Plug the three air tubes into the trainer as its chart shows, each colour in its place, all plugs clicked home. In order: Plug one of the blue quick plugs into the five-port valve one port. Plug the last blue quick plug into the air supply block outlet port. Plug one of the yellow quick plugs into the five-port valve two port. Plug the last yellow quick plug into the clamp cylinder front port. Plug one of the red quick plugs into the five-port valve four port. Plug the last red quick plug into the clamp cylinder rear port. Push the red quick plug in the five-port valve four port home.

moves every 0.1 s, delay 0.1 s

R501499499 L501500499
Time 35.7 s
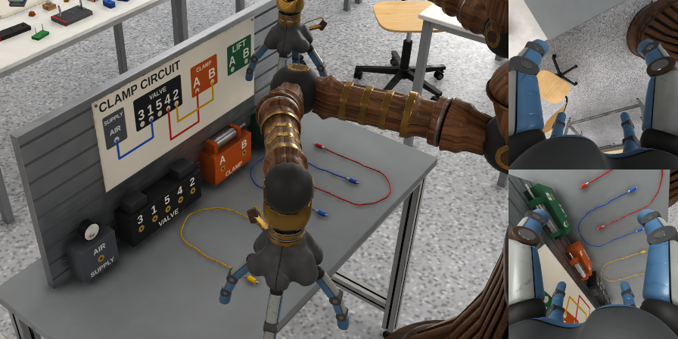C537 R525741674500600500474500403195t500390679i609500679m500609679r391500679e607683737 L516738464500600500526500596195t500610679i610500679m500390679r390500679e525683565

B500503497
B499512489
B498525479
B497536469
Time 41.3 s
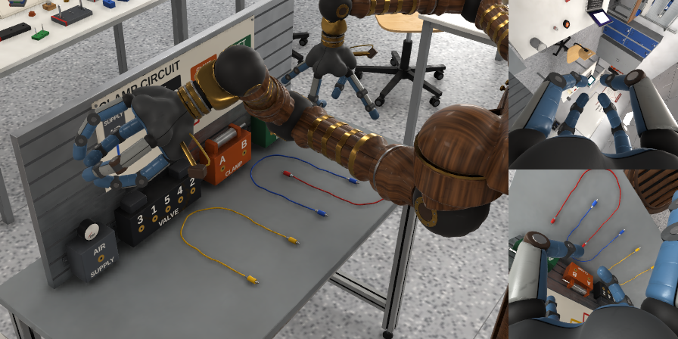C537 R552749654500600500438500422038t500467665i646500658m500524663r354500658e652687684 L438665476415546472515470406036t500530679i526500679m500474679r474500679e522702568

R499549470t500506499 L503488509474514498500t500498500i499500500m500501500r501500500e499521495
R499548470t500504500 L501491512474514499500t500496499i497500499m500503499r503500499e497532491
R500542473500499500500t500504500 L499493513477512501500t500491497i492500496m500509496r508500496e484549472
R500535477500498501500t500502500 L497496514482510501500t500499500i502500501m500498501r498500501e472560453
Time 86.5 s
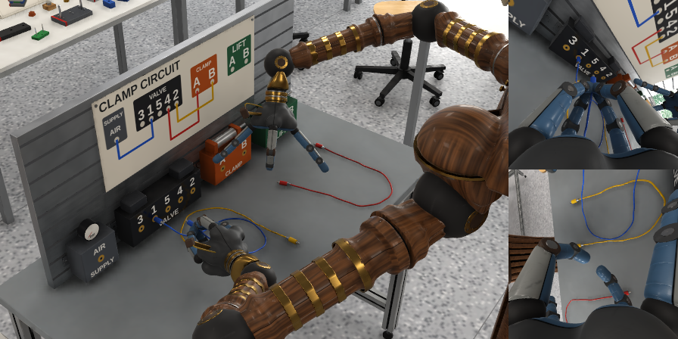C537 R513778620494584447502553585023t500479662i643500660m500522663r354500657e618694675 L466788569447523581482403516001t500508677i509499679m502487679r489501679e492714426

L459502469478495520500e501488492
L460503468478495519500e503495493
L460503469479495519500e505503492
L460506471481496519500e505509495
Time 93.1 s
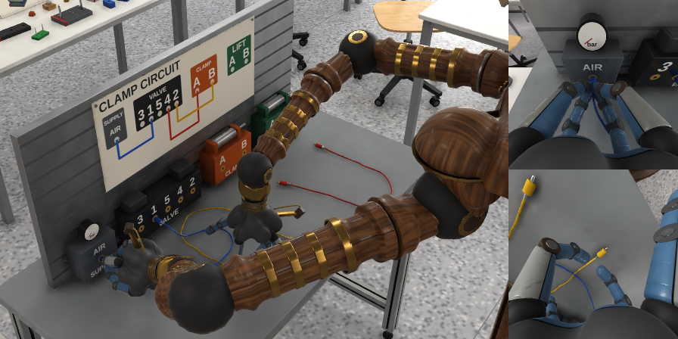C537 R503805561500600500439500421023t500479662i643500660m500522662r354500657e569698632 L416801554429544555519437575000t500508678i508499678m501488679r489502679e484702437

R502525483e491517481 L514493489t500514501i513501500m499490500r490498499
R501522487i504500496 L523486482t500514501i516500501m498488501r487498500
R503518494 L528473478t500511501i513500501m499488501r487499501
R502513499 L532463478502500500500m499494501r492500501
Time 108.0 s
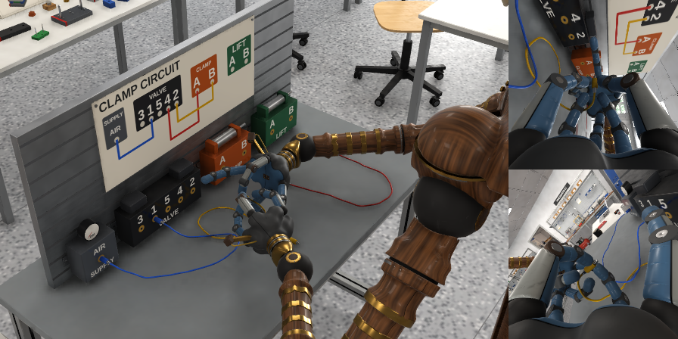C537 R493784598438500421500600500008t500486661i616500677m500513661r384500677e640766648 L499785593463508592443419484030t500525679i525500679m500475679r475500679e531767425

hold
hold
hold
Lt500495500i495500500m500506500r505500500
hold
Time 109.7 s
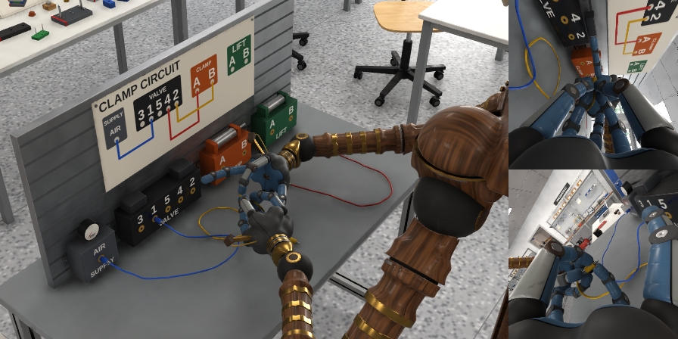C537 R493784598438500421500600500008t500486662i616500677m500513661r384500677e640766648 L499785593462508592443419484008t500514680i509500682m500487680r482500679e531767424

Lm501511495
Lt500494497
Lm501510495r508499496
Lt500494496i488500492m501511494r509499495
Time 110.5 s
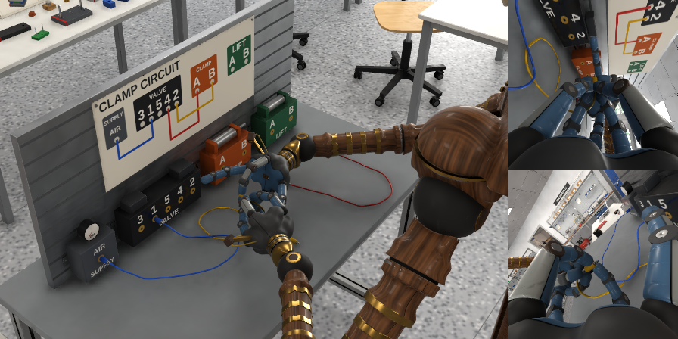C537 R493784598438500421500600500008t500486662i616500677m500513661r384500677e639766648 L499785593463508592443419484002t500511678i509500680m499490679r484501678e531767424

Rt500501500m500499500 Lt500491495i482500489m500517491r514499493
Rt500499500m500501500 Lt500490494i481500488m500518490r514499492
Rt500498500m500502500 Lt500489494i480500487m500519489r515499491
Rt500498499m500502499 Lt500488493i478500486m500520488r516499490
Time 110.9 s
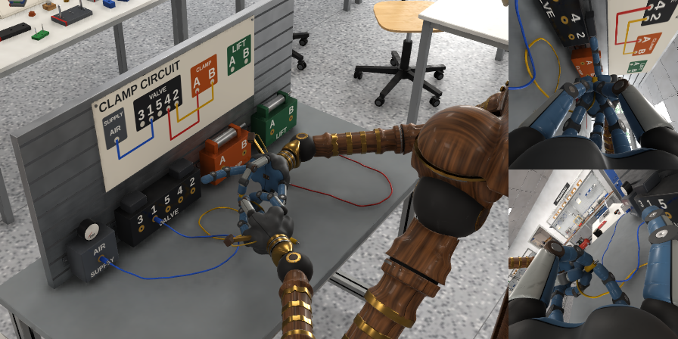C537 R493784598438500421500600500010t500485662i616500677m501514662r384500677e639766648 L499785593462508592443419484001t500511678i509500680m499490679r485502678e531767424

Rt500497500m500503500 Li477500485m501521487r517498489
Rt500495500i511500494m499505500r489500494 Lt500487492i477500484m501521486r518498489
Rt500496501i520500489m499505501r481500489
Rt500497501r480500488
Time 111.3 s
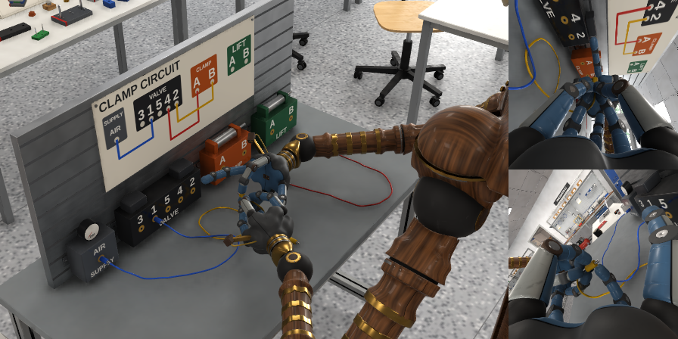C537 R493784598438500421500600500016t500481662i617500676m501517661r382500676e640766648 L499785593462508592443419484000t500510678i509501680m499491679r486502677e531767425

Ri514500491m500502502r482500488 Li477499485
R505499505i512500491r489500492
R515499517i510500492m500501501r492500493 Lt500490494i479500487m500518489r514498492
R524499529r495500496 Lt500494497i485500491m500512493r509498495
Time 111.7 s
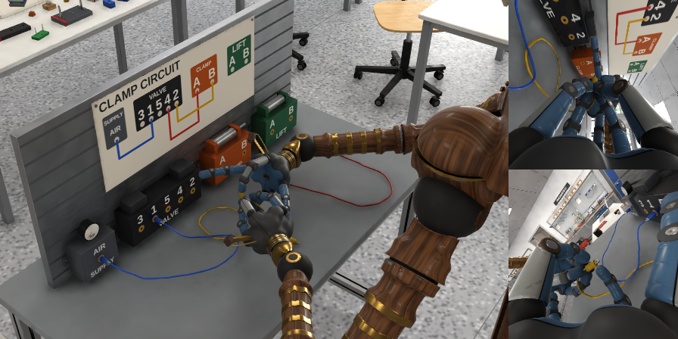C537 R494784600438500421500600500023t500479663i641500662m500521663r358500661e642767648 L499785593463508592443420484000t500510678i509500680m500490679r486502677e531767425

R531499538i503500497e522494511 Lt500497498i490500494m500508496r504498498
R532498538505499496500e524483520 L500499502497499503500t500496498i488500494m500509495r506498497
R529497532513499489500i501500499e523474527 L496501505492498508500t500495497i487500492m500511494r507498496
R522497523520499484500e518470529 L493502507487497513500t500494497i485500492m500512493r509498495
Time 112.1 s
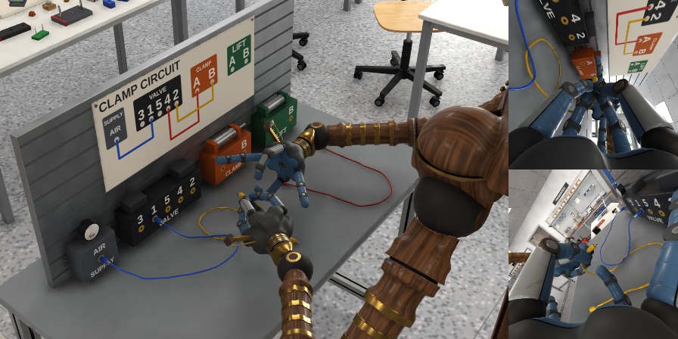C537 R506784614438504422502600503023t500479663i645500658m500522663r354500657e651764653 L499785593462509592445418485002t500511678i510500680m500490679r485502678e529766425

R515497514523499482500e507469527 L491503509482496517500t500493496i484500490m500513492r510498494
R510496509523499482500e497468524 L490503511480496519500t500492496i483500490m500514492r511498494
R509495507523500482500e490468521 L490503512480496520500t500491495i482500489m500515491r512498493
R509495506524500482500e483458525 L490503511480495520500i481500488m500516490r513498492
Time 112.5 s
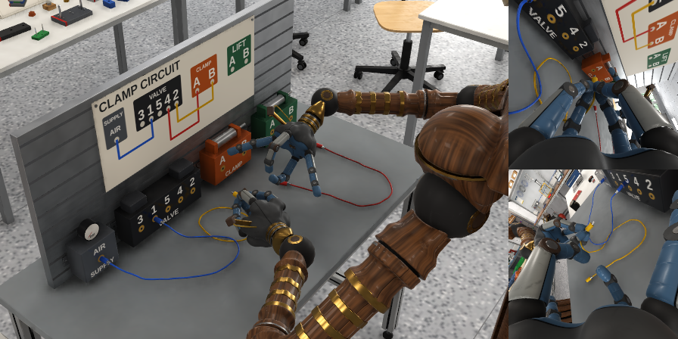C537 R513785622446548431530588537023t500479663i646500657m500522663r354500658e655748666 L494787598453522585470405508001t500510678i510500680m500490679r485502678e503750440

R509495506524500482500 L491504511479495520500t500490494i480500487m500518489r514498492
R508496505521500483500 L491504511479495520500i478500486m500519488r515498491e476485548
R507498504517500486500 L490504512479495520500t500489494i477500486m500520488r516498491e482489549
R505498502512499490500 L490504511480495520500t500488493i476500485m500521487r517498490
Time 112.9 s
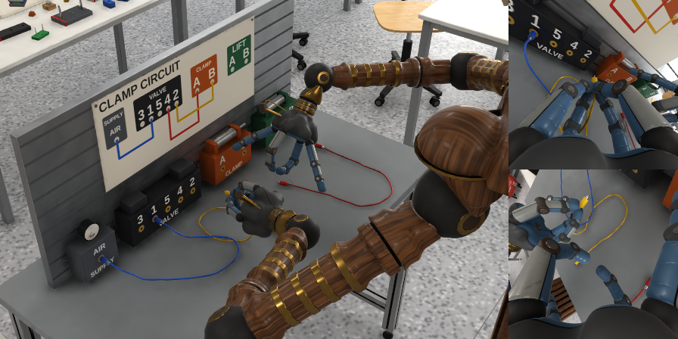C537 R517784625460577450548564560023t500479663i646500657m500522663r354500658e648730675 L489789602441529575495406533000t500510678i510500680m500490679r486502677e494744455

R503498500506499495500 L490504511480495520500t500487492i475500484m500522486r518498489
L490507512481495519500t500490494i479500487m500519489r514498492
L488514513482496517500t500494496i485500491m500513493r508498495
L487520512486496513500t500497498i489500494m500508496r504498498
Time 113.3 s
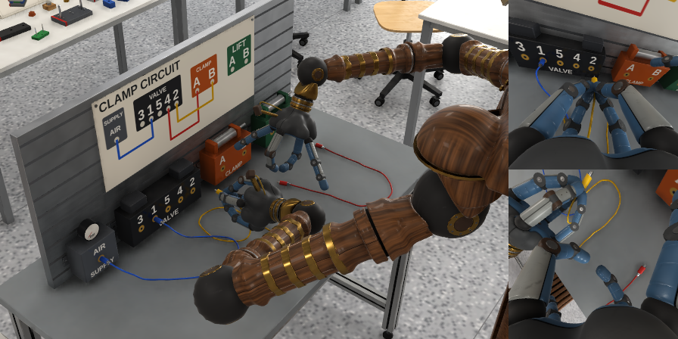C537 R518784626468585459553552567023t500479663i646500657m500522663r354500658e643721677 L483792608426530561521424562000t500510678i510500680m500490679r486502677e489739480

L488525510493498507500t500496498m500509495
L491522506t500495497i487500492m500510494r507498496
L496511501t500494497i485500492m500512494r508498496
L500502499t500493496i484500491m500513492r509498495
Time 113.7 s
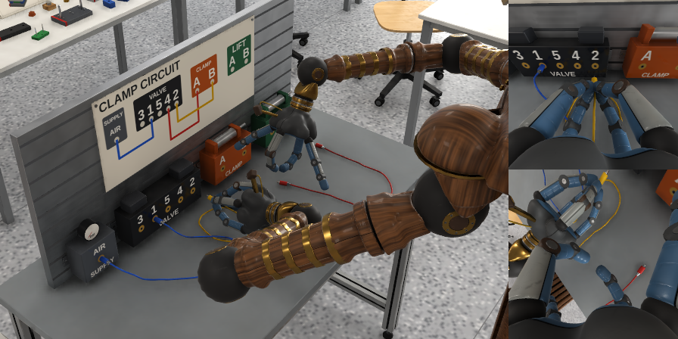C537 R518784626468585458553552567023t500479663i646500657m500522663r354500658e643721677 L478801612422528556526433570002t500511678i510500681m500490679r485502678e490741487

R501499499 Lt500492496i483500490m500514492r510498494
Lt500491495i482500489m500515491r511498493
Li481500488m500516490r512497493
L500500499t500490494i480500487m500517489r513497492
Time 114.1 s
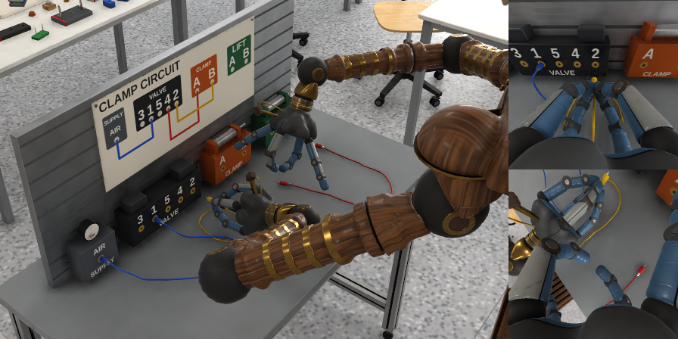C537 R518784626468585458553552567023t500479663i646500657m500522663r354500658e643721677 L478802612422528556526433569001t500510678i510500681m500490679r486503677e490741487

R500499498 L499500498i479500487m500518489r514497492
Lt500489493i478500486m501519488r515497491
Lt500488493i476500485m500521487r516497490
Li476500484m500521486r517497489
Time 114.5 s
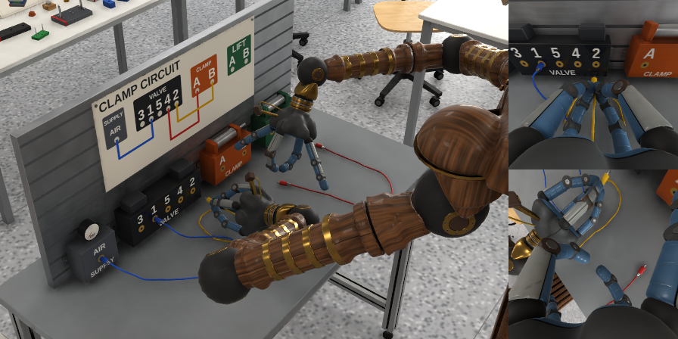C537 R518784626468585458553552567023t500479663i646500657m500522663r354500658e643721677 L478802612422528556526433569000t500510678i510500680m500490679r486503677e490741487

hold
R501499499501500500500 L500499500i477500485m500520487r516497490
R509496496504500497500 L493500505500501500500t500492496i483500490m500514492r510497495
R519493491508500494500 L486500511500502499500t500497498i489500494m500508496r504497498
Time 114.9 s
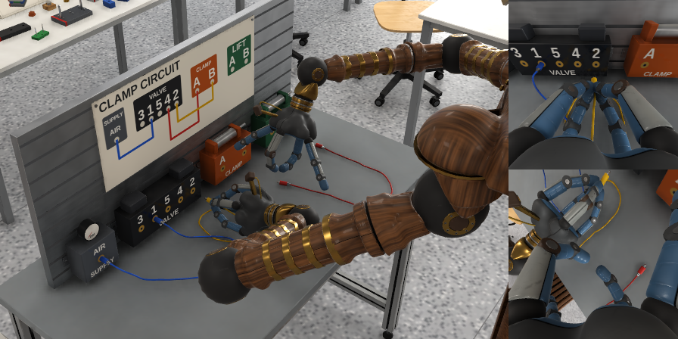C537 R518784626468585459553552567023t500479663i646500657m500522663r354500658e643721677 L478802612422528556526433569000t500510678i510500680m500490679r487503677e490741487

R524491488511500492500e492470507 L484499513500503499500
R526490487512500491500 L486499512500503500500t500495498i487500493m500510495r506498497
R527489487513500490500 L489499508t500494497i486500492m501511494r508498496
R527490487513500489500 L492499505t500493496i485500491m501513492r509498495
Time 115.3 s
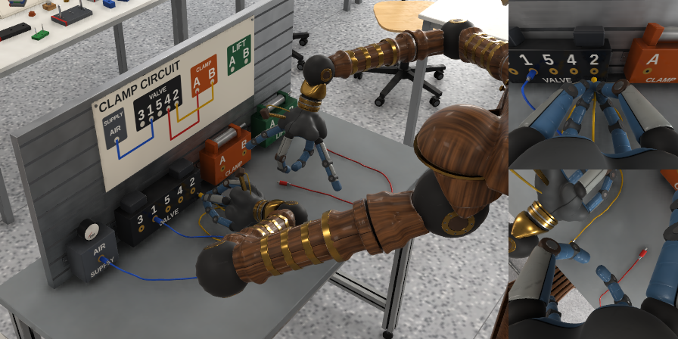C537 R528781622478593472558536573023t500479663i646500657m500522663r354500658e641710680 L471802618424529559528433569001t500511678i510500681m499490679r486502678e489738489

R527490487512499489500 L494499504t500493496i483500491m501514492r510498495
R526491487512499490500e476471497 L495499503t500492495i482500489m500515491r511498494
R524492487511500491500e476472496 L496499503t500491495i481500488m500516490r512498493
R521492489510500491500 L495499504i480500488m500517490r513498493
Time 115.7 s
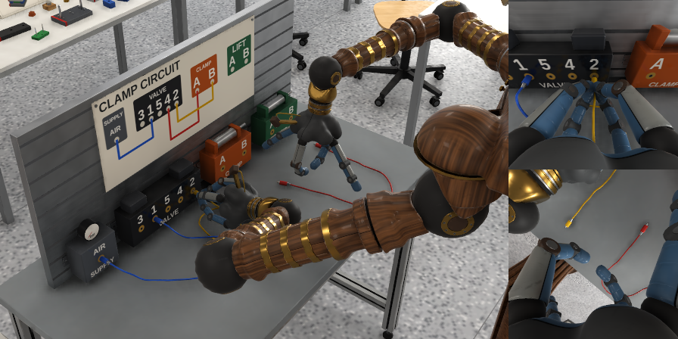C537 R540778618492599490561513578023t500479663i646500657m500522663r354500658e633697680 L468803620424529559528433569001t500510678i510500681m500490679r486502677e489737490

R513495494 L493499504t500490494i479500487m500519489r514498492
R504498497 L492498504t500489494i478500486m500520488r515498491
R501500500500500499500 L490498506t500489493i476500485m501521487r516498490
L489498507t500488493i475500484m501522486r517498490
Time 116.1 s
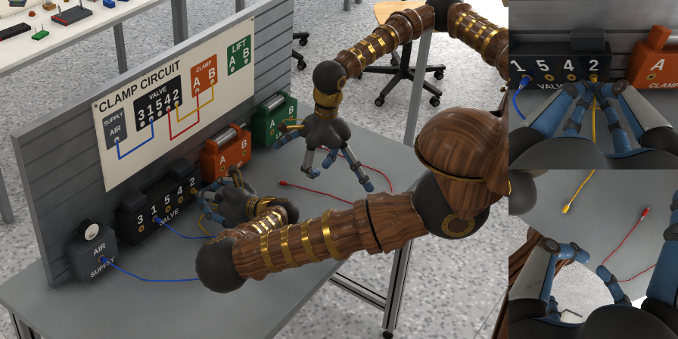C537 R547775615499600499562501579023t500479663i646500657m500522663r354500658e628691679 L468803621425529559528433569000t500509678i510499680m499490679r486502677e488737491

Lt500488492i474501483m501523485r518498489
Lt500487492i473501482m501524484r520498488
L491498503i472501481m501525483
L494498501t500486492i471501481m501526483r522498487
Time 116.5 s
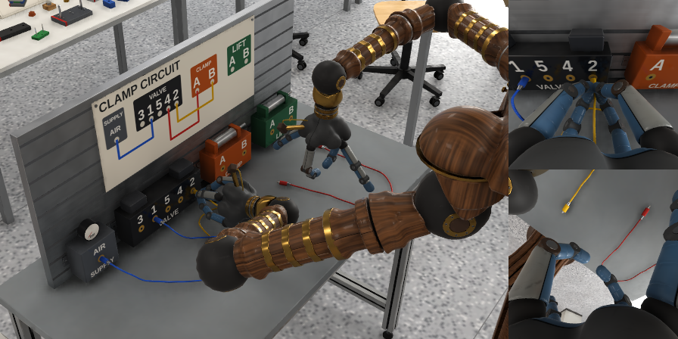C537 R547776615500600500562501579023t500479663i646500657m500522663r354500658e628691679 L468803621425530559528433569000t500509677i510499680m499490679r486502677e489737491

L496498499t500485491i470501480m501527482r522498486
L499498498t500484490i469501479m501528481r523498485
Lt500483489i468501477m501529480r524498484
Li467501476m501530479r525498483
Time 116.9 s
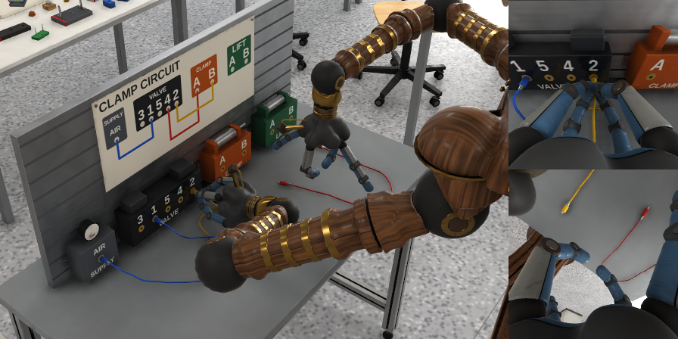C537 R546776615500600499562501579023t500479663i646500657m500522663r354500658e628691679 L468803621425529559528433569000t500509677i509499680m499490679r487502677e488737491

Lt500484490i469501479m501528481r523498486
Lt500486491i472501481m501526483r520498487
Lt500490493i477501485m500520487r515498491
Lt500493496i482501489m500516491r511498494
Lt500492495i480501488m500517490r512498493
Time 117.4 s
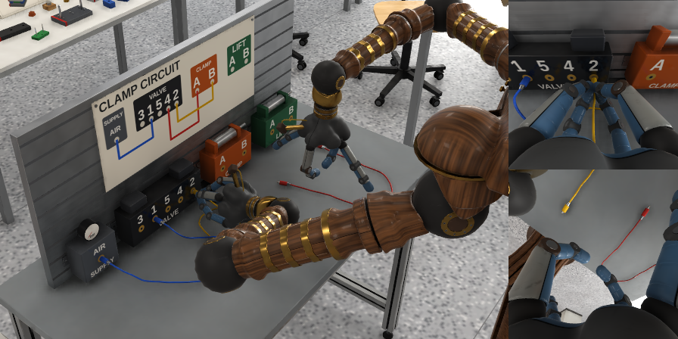C537 R546776615500600499562501579023t500479663i646500657m500522663r354500658e628691679 L468803621425529559528433569000t500510678i510500681m500490679r487502677e488737490

L496499502t500490494i479500487m500519489r513498492
L493499503i478500486m501520488r515498491
L492498504t500489493i477501485m501521487
L490498506t500488493i476501484m501522486r517498490
L488498507i475501483m501523485r518498489
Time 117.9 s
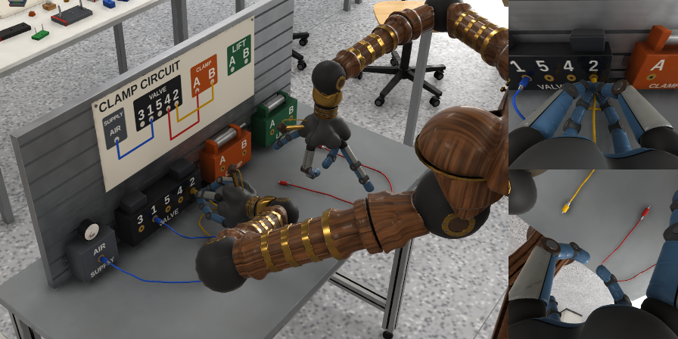C537 R547775615500600499562501579023t500479663i646500657m500522663r354500658e628691679 L467803621425529559528433569000t500509677i510499680m499490679r486502677e488737491

L487498507t500487492i474501482m501524484r519498488
Lt500487492i472501482m501525484r520498488
L488498505t500486491i471501481m501527483r521498487
L492498502t500485491i470501480m501528482r522498486
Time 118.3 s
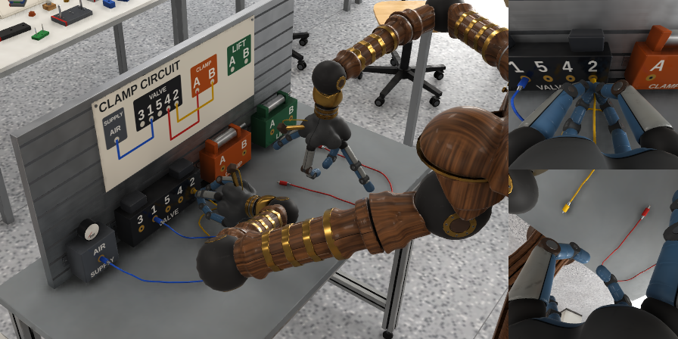C537 R547775615500600499562501579023t500479663i646500657m500522663r354500658e628691679 L467803622425530559528433569000t500508677i509499680m499490679r486502677e488737491

L495498500t500485490i469501479m501529481r523498485
L498499498t500484490i468501478m501530480r524498485
L500499498t500483489i467501477m501530479r525498484
hold
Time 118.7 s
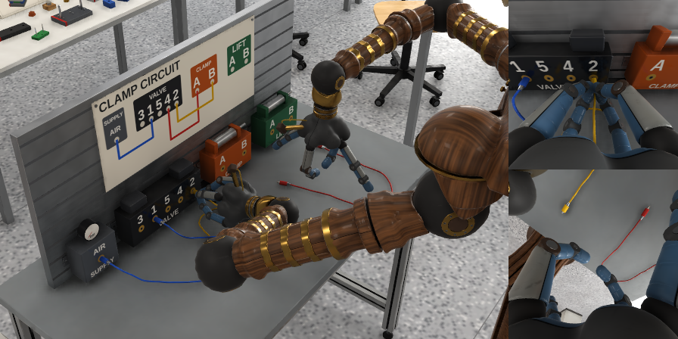C537 R546776616500600499562501579023t500479663i646500657m500522663r354500658e628691679 L467803621425529559528433569000t500509677i509499680m499490679r487503677e488737491

hold
L502498497
L505499495
L510500492t500485491i471500480m500526483r521497487
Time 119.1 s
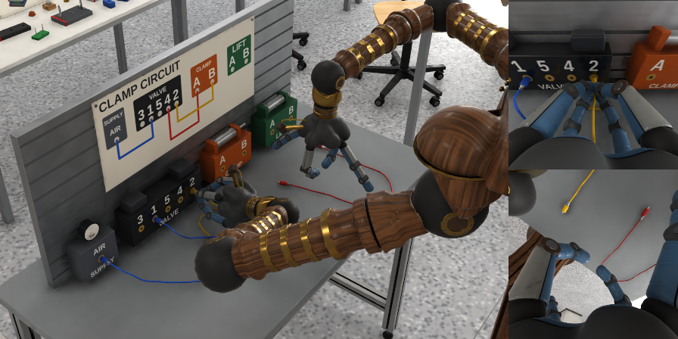C537 R546776615500600499562501579023t500479663i646500657m500522663r354500658e628691679 L468802620425529559528433569000t500509677i509500680m500490679r488503677e488737490

L514499490t500489493i477500485m500521487r515497491
L515498488t500491494i479500486m500519488r513497492
L517499486500500500500t500490493i477501485m500520487r515497491
L518500487t500489493m500521486r516497490
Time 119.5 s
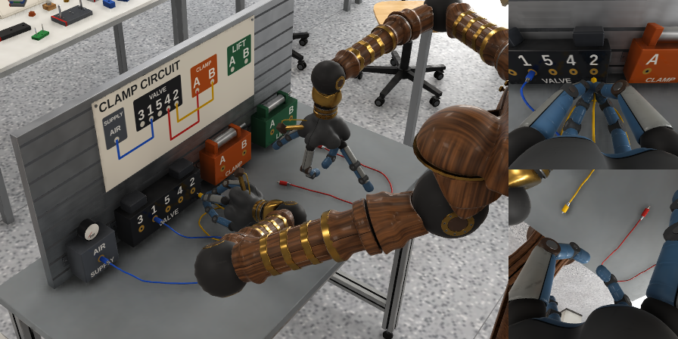C537 R546776615500600499562501579023t500479663i646500657m500522663r354500658e628691679 L473802617425529559528433569000t500509678i510499681m500490679r487503677e488738488

L516499489t500488493i475500484m500522486r517497490
L509499493t500487493i474500483m500523485r518497489
Lt500488493i475500484m500522486r517497490
hold
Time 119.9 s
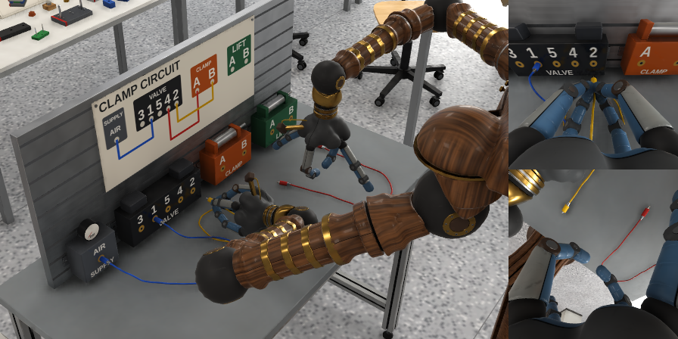C537 R546776615500600499562501579023t500479663i646500657m500522663r354500658e628691679 L479802612425529559528433569000t500509678i510500680m500490679r487503677e489739485

hold
L492497506498502497500
L483495512496504495500
L481494513496504495500t500487492i473500483m500524485r518498489
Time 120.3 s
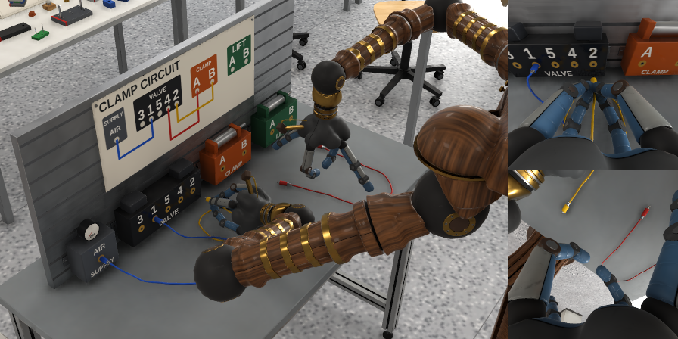C537 R546776615500600499562501579023t500479663i646500657m500522663r354500658e628691679 L475802615427534560527434570000t500509678i510500681m500490679r487502677e487736486

L484496511497504495500t500488493i475500484m500522486r517498490
L488497509
L492497506t500487491i473500482m500524484r518497488
L494498504t500488492i475501483m500523485r517497489
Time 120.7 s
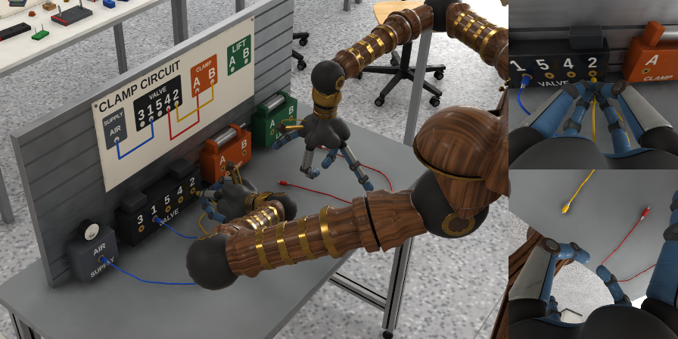C537 R546776615500600499562501579023t500479663i646500657m500522663r354500658e628691679 L469801619431538561527434571000t500509678i510499681m500490679r487503677e485731487

L494499504
L495499504t500488493
L494498504t500487492i473500482m500524484r518497488
L492499505t500485490i471500480m500527482r521497486
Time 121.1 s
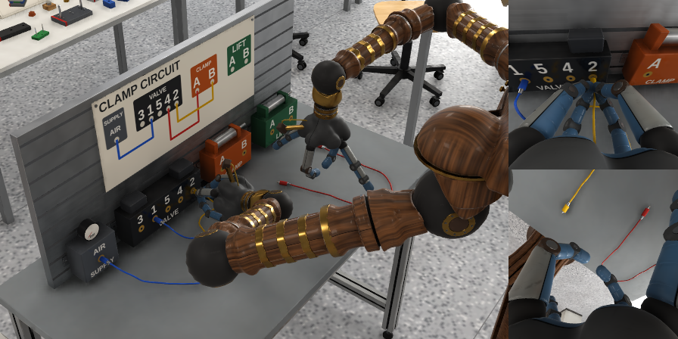C537 R546776615500600499562501579023t500479663i646500657m500522663r354500658e628691679 L468801621431539562527434571000t500509677i510500680m500490679r487503677e485730488

L491499505t500483489i468501478m500529480r524497484
L490499506i467501476m501530478r525497483
L491499506
L491498505t500483489
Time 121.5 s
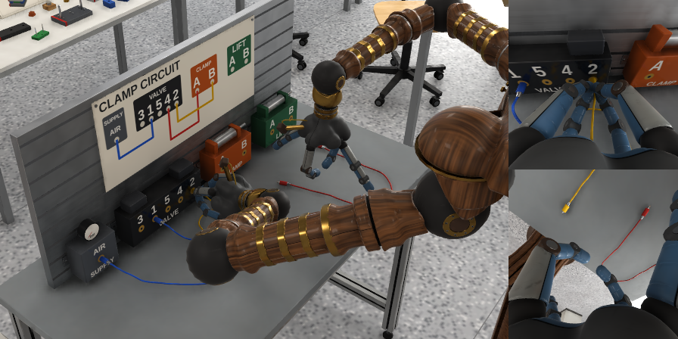C537 R546776615500600499562501579023t500479663i646500657m500522663r354500658e628691679 L466801622432539562527435571000t500508677i509499680m499490679r487503677e485730489

hold
L494499503
L498499500
L501499498e502504498
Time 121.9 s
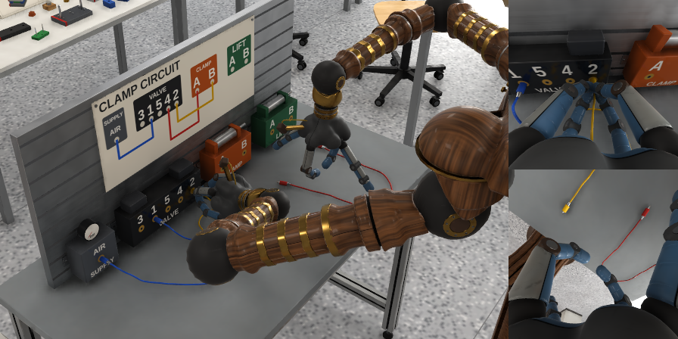C537 R546776615500600499562501579023t500479663i646500657m500522663r354500658e628691679 L466801621432539562527435571000t500508677i509499680m500490679r487502677e485730489

L503499497e502504498
L504498497e501502499
Lt500485491i471501480m500527482r521498487e501502501
Lt500489494i476501485m500521487r515498491
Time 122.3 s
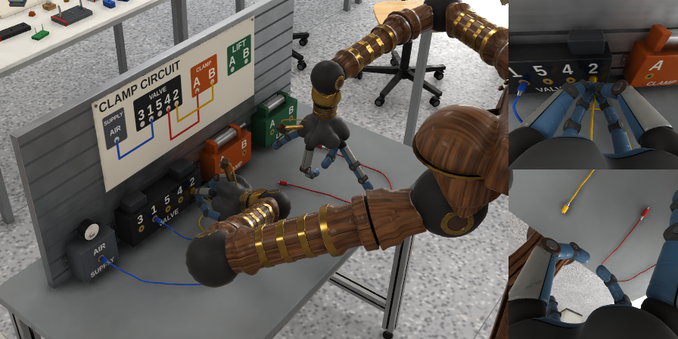C537 R546776616500600499562501579023t500479663i646500657m500522663r354500658e628691679 L467801621431538562527434571000t500509677i509499680m500490679r488502676e485731488

Lt500493496i482501489m500516491r510498494
Lt500495497i485501491m500512493r507498496
Lt500500498i492501494m500506495r502498498
L503498497499500500500t500508500i506501498m500495498r495497500
L509495492t500511500i518500501m501486500r489497501
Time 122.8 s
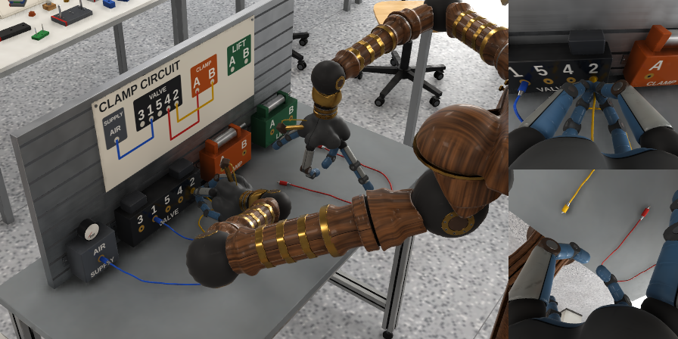C537 R546776615500600499562501579023t500479663i646500657m500522663r354500658e628691679 L467801621431538561527435571002t500511677i511500680m499489679r486503677e485730487

L517491487t500513502i514500500m501486501r489497502
L523481482i509500500
R500500498 L526473479m500496500r497500501
R497505492e492517496 L522474478502499499500
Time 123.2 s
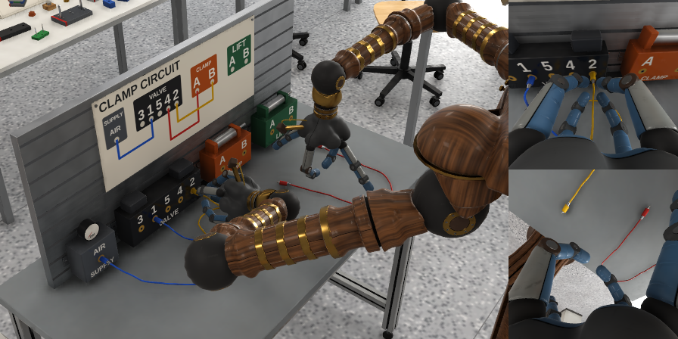C537 R546776615500600499562501579023t500479663i646500657m500522663r354500658e628691679 L473797616431539561527435571028t500523679i524500680m500476679r476500679e484729484

R493510486501499500500e487543491 L514479479504499499500
R490512483e487556488 L509481480505499500500
R488514481e485554484 L507483477506498499500
R485519476500499500500e481555478 L503487468510497498500
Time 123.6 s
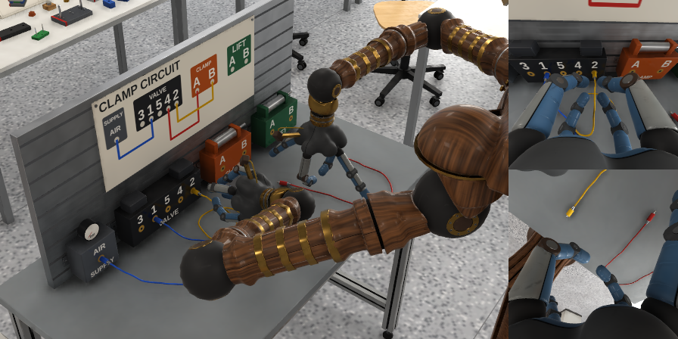C537 R543779610500600500561500579023t500479663i646500657m500522663r354500658e624706676 L480787607431537563525431568029t500525679i524500679m500475679r475500679e483727475

R482524470e476552472 L499490461514496498500
R479528464501499500500e472547468 L495494455517495498500
R476532459e468541464 L492497449520495497500
R477535462501499501500e473539464 L489500444522494496500
